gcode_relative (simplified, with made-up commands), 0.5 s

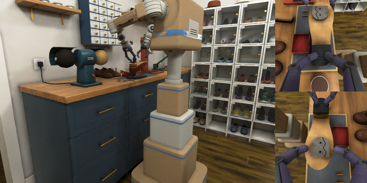R 432 -215 1095, 1 47 -88, 100 -2 0, 57, tips 0 -37 136, 0 37 136. L 431 -64 1077, 0 -58 -82, -100 0 0, 16, tips 0 17 146, 0 -16 147. Base. Camera -510 1153 1135, 57 -79 -22, -81 -59 0

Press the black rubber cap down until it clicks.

T1 G91 G1 X-0.9 Y0.9 Z0.6 A0.0 B0.0 C0.0 S56.8
T2 G91 G1 X-0.9 Y1.1 Z-15.0 A0.0 B0.0 C0.0 S16.3
